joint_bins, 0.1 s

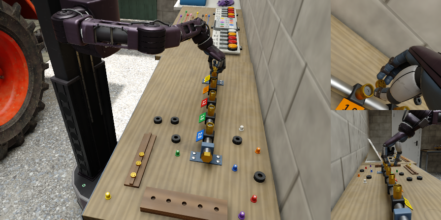R joints 90 -6 -97 80 54 -75 82, 517 184 995, 0 0 -100, 98 19 0, 12, tips 12 26 105, 20 50 106, 5 51 106, -8 35 51, -18 34 46. Torso joints 699. Base. Camera 784 -764 1495, -38 71 -60, 88 48 0

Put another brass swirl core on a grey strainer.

127 127 123 127 128 132 131 0 128 128 128 128 128 128 128 128 128 128 128 128 128 128 128 126 128 128 128
